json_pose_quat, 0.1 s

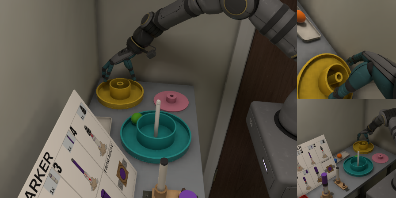R 580 -242 71, 0 0 -100, 98 18 0, 81, tips 12 -10 103, 18 89 104, 4 89 105. Base. Camera 442 597 593, 3 -81 -58, -100 -8 5
{"arm": {"position": [0.580, -0.242, 0.071], "rotation": [0.001, 0.640, 0.768, -0.002], "gripper": 0.081, "thumb": [0.012, -0.010, 0.103], "index": [0.018, 0.089, 0.104], "middle": [0.004, 0.089, 0.105]}, "base": [0.000, 0.000, 0.000]}

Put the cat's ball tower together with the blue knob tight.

{"arm": {"position": [0.579, -0.242, 0.058], "thumb": [0.012, -0.009, 0.104], "index": [0.018, 0.088, 0.105]}}
